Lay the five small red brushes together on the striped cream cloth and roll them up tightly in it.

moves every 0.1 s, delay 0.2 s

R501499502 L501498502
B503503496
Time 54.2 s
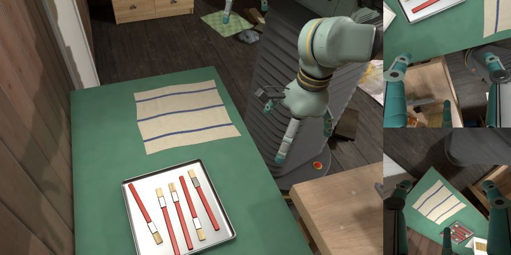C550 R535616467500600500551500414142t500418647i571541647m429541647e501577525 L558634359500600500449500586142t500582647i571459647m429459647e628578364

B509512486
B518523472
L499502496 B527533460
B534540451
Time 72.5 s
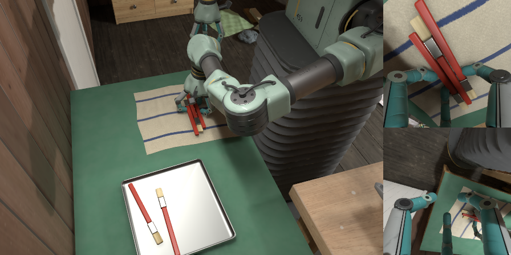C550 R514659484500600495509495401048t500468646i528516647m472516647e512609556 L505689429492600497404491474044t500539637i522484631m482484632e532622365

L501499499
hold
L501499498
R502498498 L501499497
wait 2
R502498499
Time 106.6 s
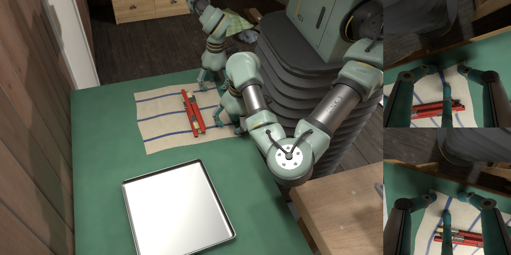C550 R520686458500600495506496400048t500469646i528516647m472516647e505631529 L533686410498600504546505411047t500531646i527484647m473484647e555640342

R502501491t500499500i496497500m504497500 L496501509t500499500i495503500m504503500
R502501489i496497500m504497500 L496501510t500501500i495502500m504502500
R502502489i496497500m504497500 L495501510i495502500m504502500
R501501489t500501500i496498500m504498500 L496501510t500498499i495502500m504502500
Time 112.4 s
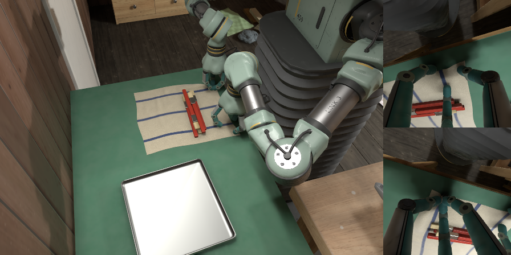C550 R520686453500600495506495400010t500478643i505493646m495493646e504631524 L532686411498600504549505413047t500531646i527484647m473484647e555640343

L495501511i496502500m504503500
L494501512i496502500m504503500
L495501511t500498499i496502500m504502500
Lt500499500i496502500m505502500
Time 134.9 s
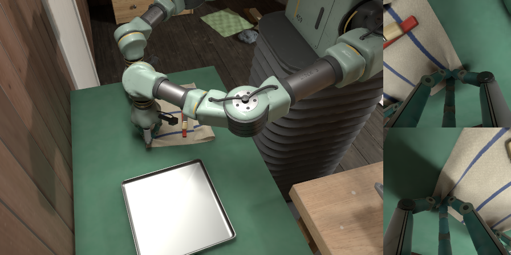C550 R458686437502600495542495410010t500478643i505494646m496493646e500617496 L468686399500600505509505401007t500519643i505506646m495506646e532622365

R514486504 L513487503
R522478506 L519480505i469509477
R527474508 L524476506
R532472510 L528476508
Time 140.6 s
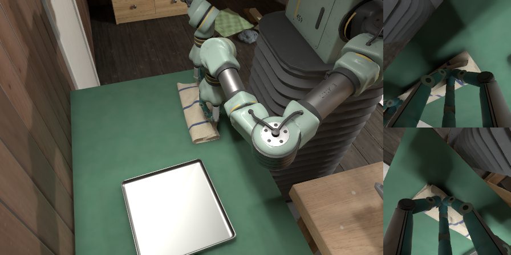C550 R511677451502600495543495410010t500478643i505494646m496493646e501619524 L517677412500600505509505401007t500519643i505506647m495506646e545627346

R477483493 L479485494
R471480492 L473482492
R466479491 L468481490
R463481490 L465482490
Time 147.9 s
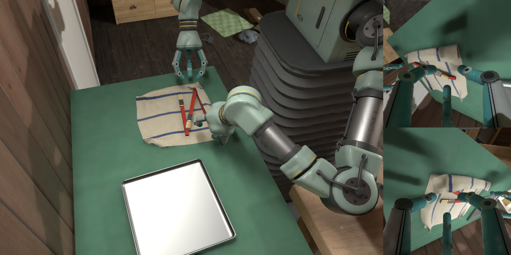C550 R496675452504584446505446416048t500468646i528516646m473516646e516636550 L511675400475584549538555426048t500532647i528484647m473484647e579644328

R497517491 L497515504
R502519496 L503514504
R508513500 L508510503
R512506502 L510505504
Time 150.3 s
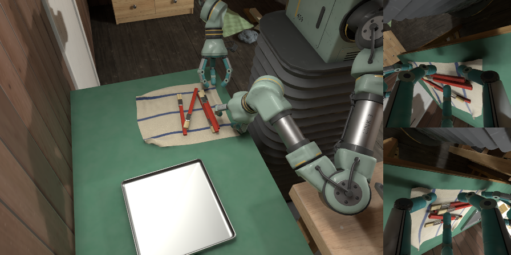C550 R523680453503584446505446416048t500468646i528516646m473516646e523644554 L533680415475584549538555426048t500532647i528484647m473484647e585652331

hold
hold
hold
Le495491495
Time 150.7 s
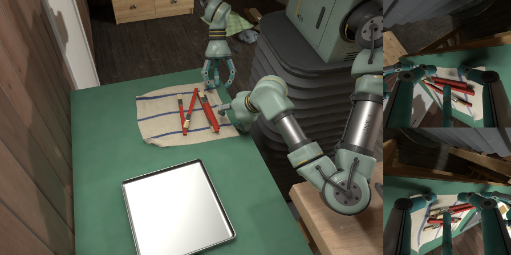C550 R524681453503584446505446416048t500468646i528516646m473516646e523644554 L534681416475584549538555426048t500532647i528484647m473484647e586652331

Le492481490
Le490474487
Le489472488
Le489472489
Le488472490
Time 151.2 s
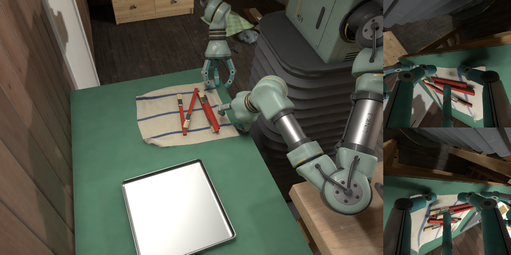C550 R524681453503584446505446416048t500468646i528516646m473516646e523644554 L534681416475584549538555426048t500532647i528484647m473484647e583645327

Le488472491
Le490478494
hold
hold
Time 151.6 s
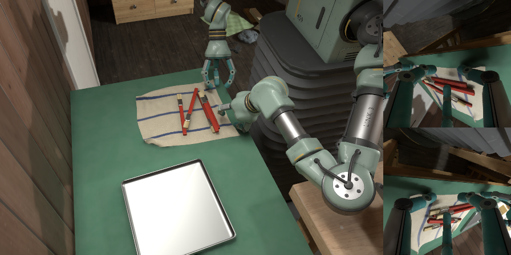C550 R524681453503584446505446416048t500468646i528516646m473516646e523644554 L534681416475584549538555426048t500532647i528484647m473484647e579635324

hold
hold
R498499494 L495498505e493505506
R495499487 L488498509e488511511
R492499481 L483498512e484516516
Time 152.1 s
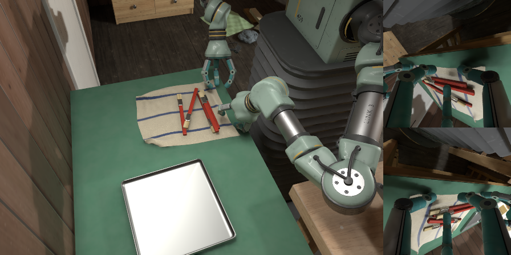C550 R524681453503584446505446416048t500468646i528516646m473516646e523644554 L534681416475584549538555426048t500532647i528484647m473484647e578635324

R490499480500500501500 L481499511e485517517
R490500481 L482500510499500500500e485514515
R492501483 L483501508
R492502485 L485502506
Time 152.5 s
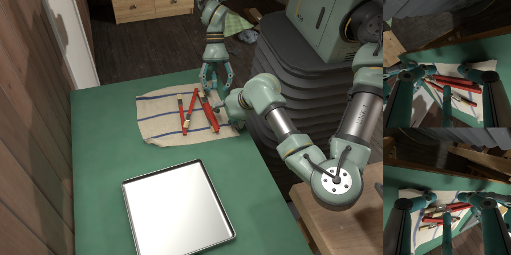C550 R521681447503584446505446416048t500468646i528516646m473516646e519645547 L528681420475584549538555426048t500532647i528484647m473484647e573640329

R492501487 L485501503
R490500490 L486500501
R489499493 L487500499
R488499495 L488499498
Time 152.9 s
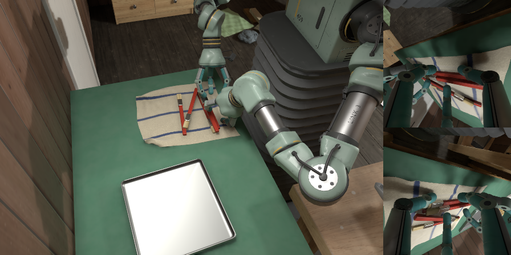C550 R517682441503584446505446416048t500468646i528516646m473516646e517646542 L522682421475584548539554425048t500532647i528484647m473484647e570641332

R487499497 L488499497
R487499497 L488498497
R487499497 L487499497
R487499496 L487499497
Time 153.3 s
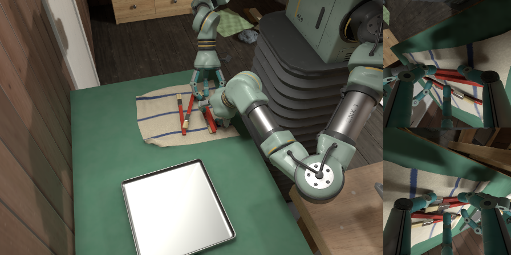C550 R513682440503584446505446416048t500468646i528516646m473516646e516645540 L518682420475584548539554425048t500532647i528484647m473484647e568641333

R487499496 L487499497
R488498496 L488498496
R489498497 L489498497
R492498498 L493499498
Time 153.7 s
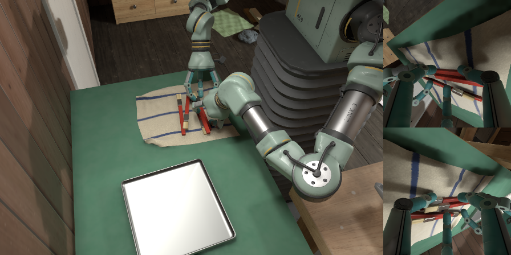C550 R508682438503584446505446416048t500468646i528516646m473516646e515645539 L513682419475584548539554425048t500532647i528484647m473484647e567640333

hold
hold
R501499501
hold
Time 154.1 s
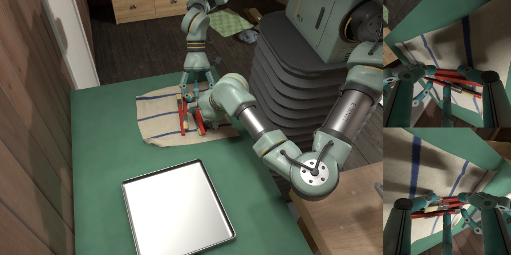C550 R505682438503584446505446416048t500468646i528516646m473516646e515644538 L511682419475584548538554425048t500532647i528484647m473484647e566640334

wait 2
R497499499 L497499499
R493499498 L493499498
R490499497 L489498497
R489499497 L488498497
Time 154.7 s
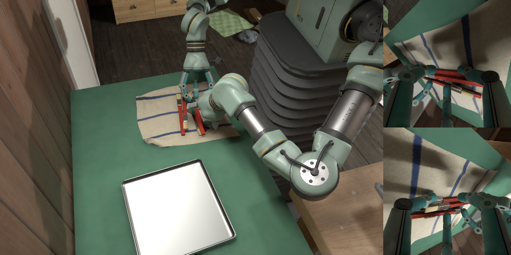C550 R504682437503584446505446416048t500468646i528516646m473516646e514644538 L509682418475584548539554425048t500532647i528484647m473484647e566640334

R488498497 L488498497
R488498496 L488499497e493495502
R489498496 L489499497
R490499497 L490499497
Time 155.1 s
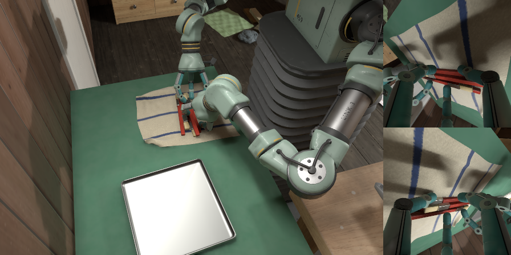C550 R499682436503584446505446416048t500468646i528516646m473516646e513643536 L504682417475584548539554425048t500532647i528484647m473484647e564639335

R493499499 L493499498
hold
hold
hold
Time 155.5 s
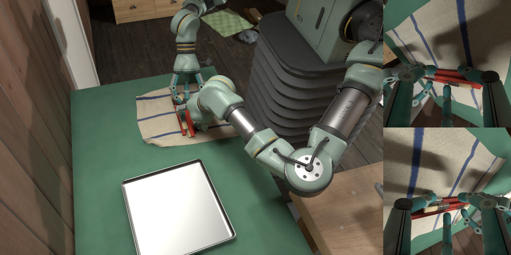C550 R497682435503584446505446416048t500468646i528516646m473516646e513643535 L502682416475584548538554425048t500532647i528484647m473484647e563638335

hold
R503493502 L503493500
R504487505502500500500 L505486499499501499500
R499478508504499500500 L503477496496501498500
R491474510507498501500 L497473492493502497500
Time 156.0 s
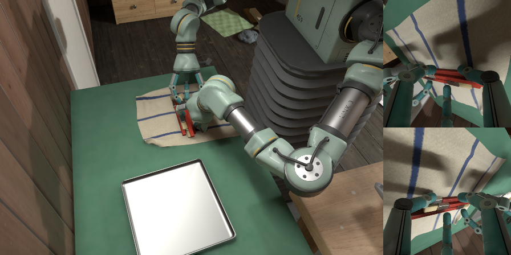C550 R497680436503584446505446416048t500468646i528516646m473516646e512642535 L502680416475584548538554425048t500532647i528484647m473484647e562637335

R476479509510494502500 L483479486489506496500
R463488506514491504500 L469489480486510495500
R453495503516488504500 L459496477484513495500
R448498501517486504500 L456499475484514495500
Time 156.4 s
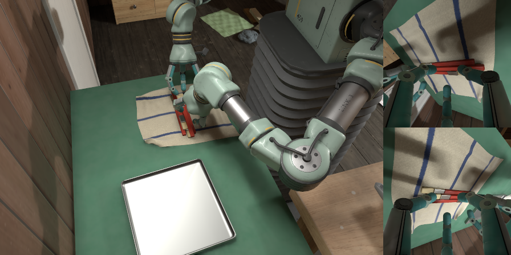C550 R491674439504590456511456411048t500468646i528516646m473516646e507632532 L498674411481590539536543417048t500532647i528484647m473484647e555628336

R447499501517486505500 L455499475483514495500
R447499501517486505500 L456499475483514495500
R450499502517486505500 L457499476483513496500
R452499502516487505500 L460500477484513496500
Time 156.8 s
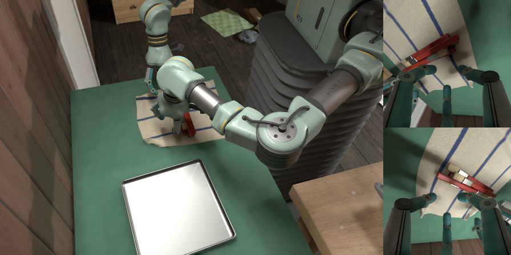C550 R470674440505597478530478407048t500468646i528516646m473516646e500619518 L480675401494598521521522405048t500532647i528484647m473484647e542617346

R461499502513490505500 L468499482487510497500
R472499501510492504500 L477499487490508498500
R485499501 L488498492
R495498501 L495498497497502500500
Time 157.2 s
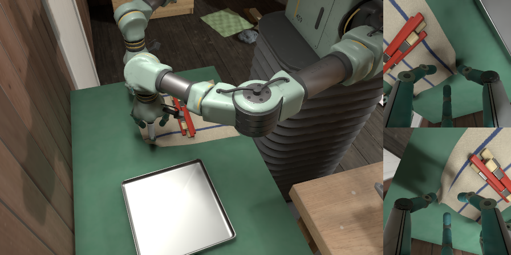C550 R456675441503600494542493410048t500468646i528516646m473516646e498611502 L469675395500600507510507401048t500532647i528484647m473484647e533610358

R500498501501500501500
hold
hold
R502505498 L501505502
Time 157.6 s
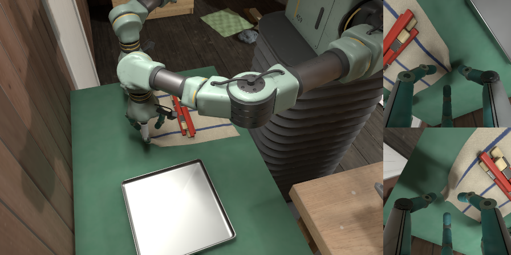C550 R456674441502600495543495410048t500468646i528516646m473516646e498610500 L468675394500600505509505401048t500532647i528484647m473484647e532609360

R503512496 L501512504
R504520493 L501519507
R505523491 L500523508499500501500
R505522493 L500521507
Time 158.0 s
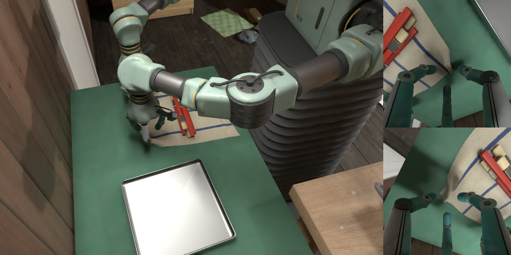C550 R456679439502600495543495410048t500468646i528516646m473516646e499612498 L468679395500600505509505401048t500532647i528484647m473484647e532611361

R503517496 L501517505
R502513499 L501512502
R502509500 L502509501
R502506500 L501505500
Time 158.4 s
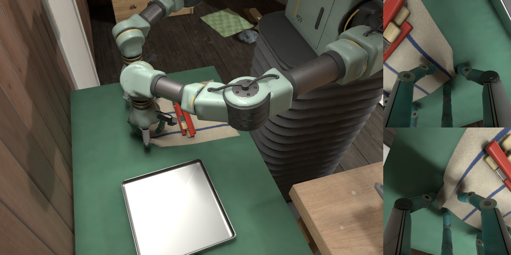C550 R457685438502600495543495410048t500468646i528516646m473516646e500616496 L468685397499600505509505400048t500532647i528484647m473484647e531615363

hold
hold
Rt500500501
hold
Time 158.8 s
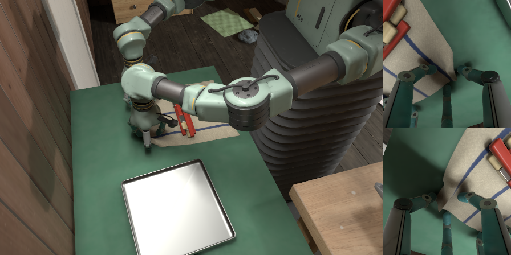C550 R457686438501600495543495410048t500468646i528516646m473516646e500617495 L468686397499600504509504400048t500532647i528484647m473484647e531616363

Rt500503501i497498500m503498500 L501502501501500500500t500496500i496503500m504502500
R502502500t500504500i496498500m504498500 L501502502t500495500i495503500
R503501499t500505500i496498500 L501501503m504503500
R503502497t500505500i496498500m504498500 L501501504t500495500i495503500m504503500
R504502496i496498500m504498500 L501501506t500494500i495503500m504503500
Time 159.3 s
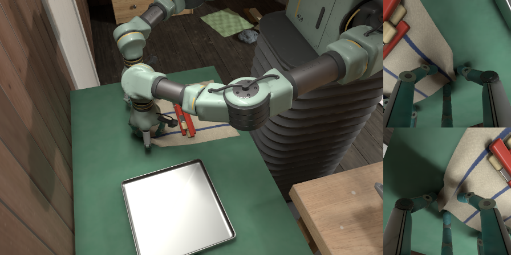C550 R456686438501600496542496410043t500469647i525514646m476514646e500617495 L468686396499600504509504401041t500531647i524486647m476486647e531616364

R504502496t500506499i496498500m504498500 Li495503500m504502500
R504502496t500507499i496497500m504498500 L501502506t500493499i495503500m505502500
Ri496497500m504498500 Lt500493499i495503500m505502500
Rt500506500i496497500m504498500 Lt500492499i495503500m504503500
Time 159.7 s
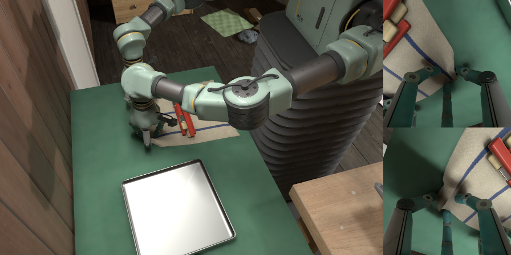C550 R457686437501600496542496410036t500470647i521512646m479512646e500617494 L468686397499600504509504401033t500529648i519489647m480489647e531616364

Rt500506500i496498500m504498500 Li495503500m504503500
Ri496498500m504497500 Lt500493499i495503499m504503500
R504502498t500508499i496498500m504497500 Lt500493499i495503499m505502500
Rt500508499i496498500m504497500 Li495503500m505503500
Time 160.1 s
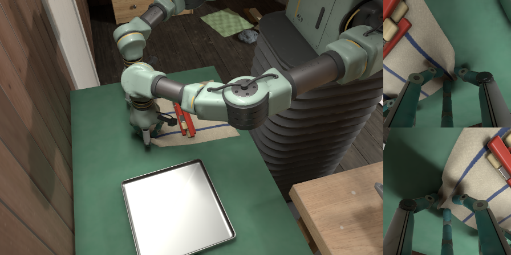C550 R457686437501600496542496410026t500474648i516509647m484509647e500617494 L467686398499600504509504401021t500523647i513493647m485492647e531616364

Rt500508499i496498500m504498500 Lt500494500m505503500
Rt500507499i496497500m504498500 Lt500494500i496502500m505503500
Rt500507499i496497500m505498500 Lt500494500i495503500m505503500
Ri496497500m505497500 Lt500492499i495503500m505503500
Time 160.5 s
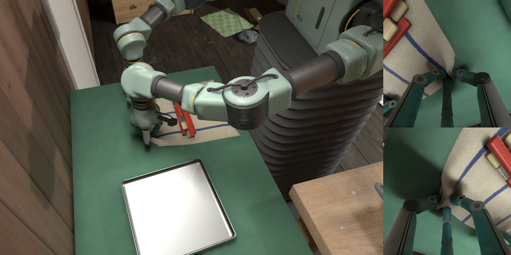C550 R457686437501600496543496410016t500479647i512507647m488507647e500617494 L467686397499600504509504401012t500520648i509495647m490494647e531616364

Rt500506500i495498500m505497500 Lt500492499i495503500m505503500
Rt500505500i495498500m505497500 Lt500492499i494503499m506503499
Rt500506500i495497500m505497500 L502501502t500493499m507503499
R503501499t500507499i494497499m506497499 L502501502t500492499
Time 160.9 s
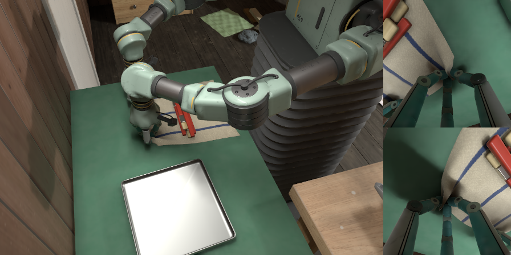C550 R457686437501600496542495410005t500485647i507504647m493504647e500617494 L467686398499600504509504401001t500514648i505498648m494498648e531616364

R502500500t500506499i494497499m507497499 L502501502t500493496i492504495m509504495
Rt500504498i496498498m504499498 L502500502t500484492i480511487m520510487
R503500500t500512494i486491491m515493491 Lt500476486i471516477m529516477
Rt500521489i476486482m524487482 Lt500473484i469518474m532517474
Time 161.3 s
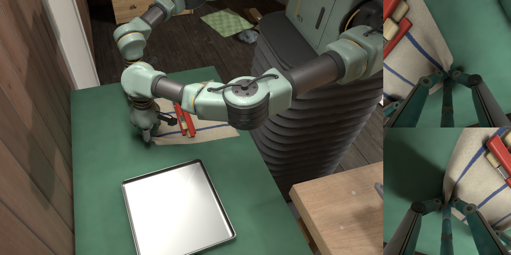C550 R457686436502600495543495410001t500487648i506503649m494502649e500617494 L467686398499600505509505401001t500513649i505498649m494498649e531616364

R503500501t500526485i470483475m530484475
hold
Li469517474
hold
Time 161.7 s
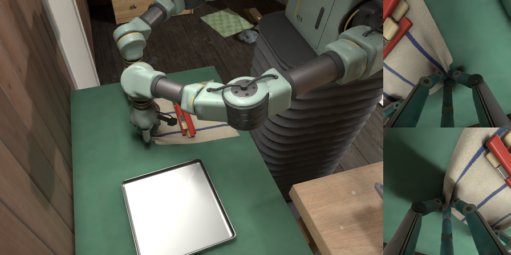C550 R457686436502600495543495410000t500488648i505503648m495502648e500617494 L467686398499600505509505401000t500513648i505498648m495498649e531616364

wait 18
R505495501 L505495502
R509489502 L509489503
R512481504 L513481504
R515476505 L516476504
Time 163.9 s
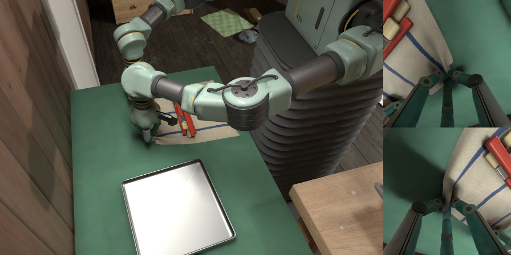C550 R458684437502600495543495410000t500489648i505503648m495502648e500616496 L469684399499600505509505401000t500513648i505498648m495498649e531615363

R516476504 L516476504
R515480504 L514480503
R510487502 L509486502
hold
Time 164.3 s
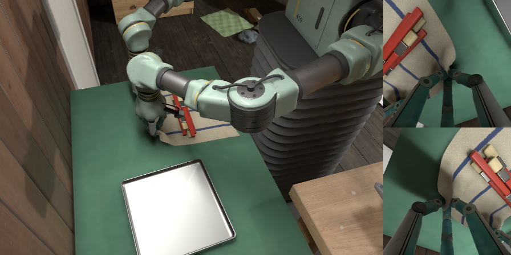C550 R463677438502600495543495410000t500489648i505503648m495502648e498612501 L474677400499600505509505401000t500513648i505498648m495498649e533611358

hold
hold
hold
hold
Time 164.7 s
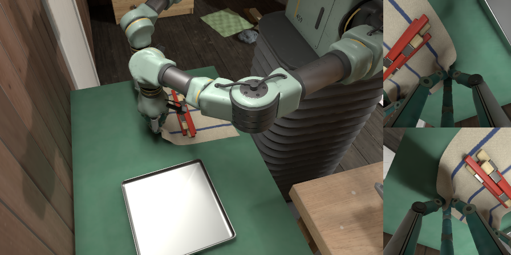C550 R464676438502600495543495410000t500489648i505503648m495502648e498612502 L474676400499600505509505401000t500513648i505498648m495498649e533610357

hold
hold
hold
hold
L502499501
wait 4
R503498501 L502498500
R509494503 L509494502
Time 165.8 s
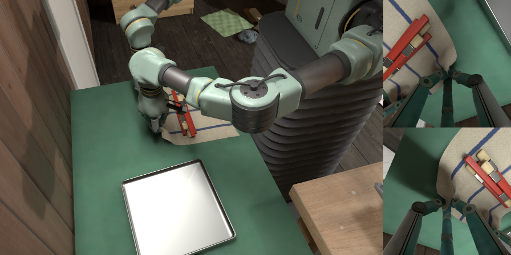C550 R464676438502600495543495410000t500489648i505503648m495502648e498612502 L474676400499600505509505401000t500513648i504498648m495498649e533610357

R517489505 L517489504
R526484507 L526484507
R533483509 L533482509
R538485510 L538485509
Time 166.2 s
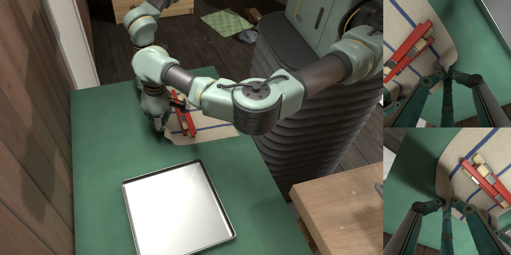C550 R468674439502600495543495410000t500489648i505503648m495502648e498610506 L479674401499600505509505401000t500513648i504498648m495498649e535609354

R540489510 L540489509
R538494509 L538495509
R535499508 L535500509
R531504508 L531505508
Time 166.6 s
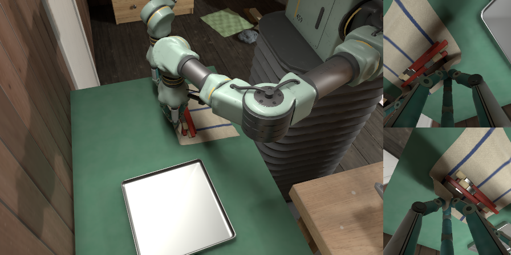C550 R481670442501600495543495410000t500489648i505503648m495502648e498609513 L491670404499600505509505401000t500513648i504498648m495498649e539607348

R527508507 L527508507
R523510507 L523509506
R520510506 L520509505
R517510505 L517510505
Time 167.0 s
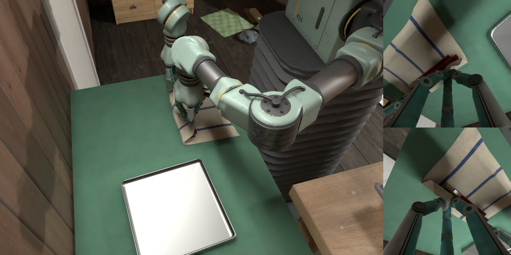C550 R491673444502600495543495410000t500489648i505503648m495502648e499612517 L502673406499600505509505401000t500513648i504498648m495498649e541610345

R514509504 L515509505
R510506503 L510506503
hold
hold
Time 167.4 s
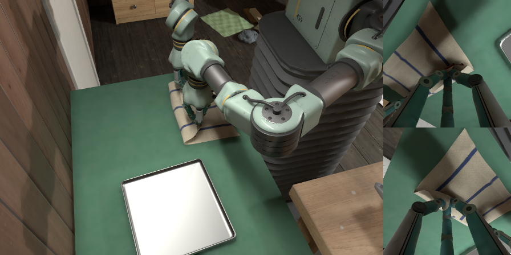C550 R496676446502600495543495410000t500489648i505503648m495502648e499615519 L506676407499600505509505401000t500513648i504498648m494498649e543613344

hold
L501499501
hold
hold
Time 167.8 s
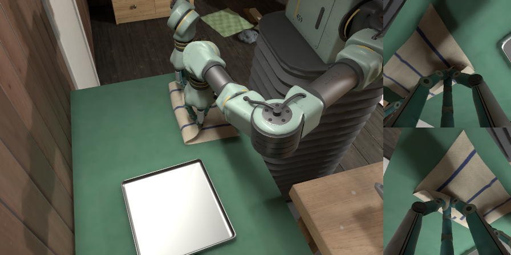C550 R496676446502600495543495410000t500489648i505503648m495502648e499615519 L506676407499600505509505401000t500513648i504498648m494498649e543613344

hold
hold
hold
hold
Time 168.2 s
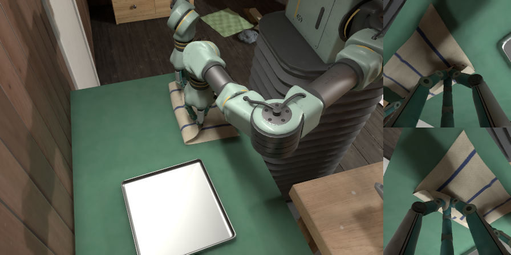C550 R496676446502600495543495410000t500489648i505503648m495502648e499615519 L506676408499600505509505401000t500513648i504498648m494498649e543613344

hold
hold
hold
hold
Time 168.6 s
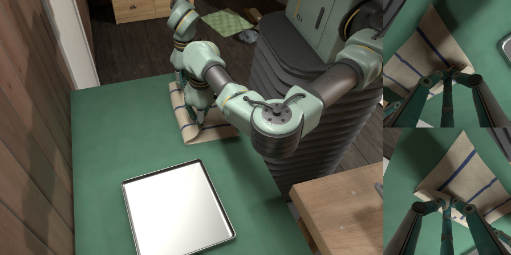C550 R496676446502600495543495410000t500489648i505503648m495502648e499615519 L506676408499600505509505401000t500513648i504498648m494498649e543613344

hold
hold
hold
hold
